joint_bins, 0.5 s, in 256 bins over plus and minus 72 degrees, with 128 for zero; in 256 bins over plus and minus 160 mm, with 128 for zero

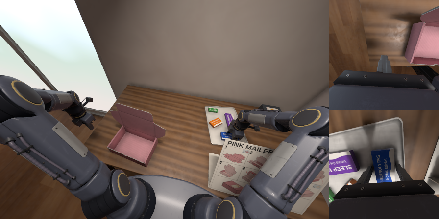R joints 19 47 2 88 -30 43 95, 511 -336 20, 0 0 -100, -100 0 0, 70. L joints 31 17 -15 99 -13 51 -48, 336 509 147, 0 0 -100, -18 -98 0, 0. Torso joints 511. Base. Head 11 49. Camera 49 16 742, 64 13 -76, 20 -98 0

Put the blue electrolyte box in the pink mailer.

128 128 128 128 128 128 128 142 128 128 128 128 128 128 128 7 128 128 128 128 128 128
